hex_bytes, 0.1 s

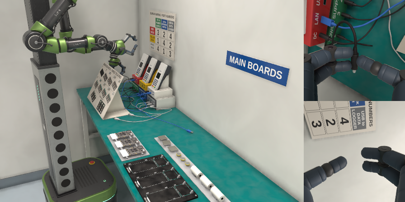R -92 295 1674, 85 -20 48, -17 -98 -10, 21, tips 0 -20 129, 12 18 131, -12 19 131. L -241 614 2038, 36 92 13, -74 37 -56, 5, tips 0 12 128, 12 -10 130, -12 -10 131. Base. Camera 1557, 0 38 93, 100 0 0

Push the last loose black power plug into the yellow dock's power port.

800800800800800800D598008008008008008008008008008BD7FF80A7ED8679E5FFF800800800800800800800800800800800800
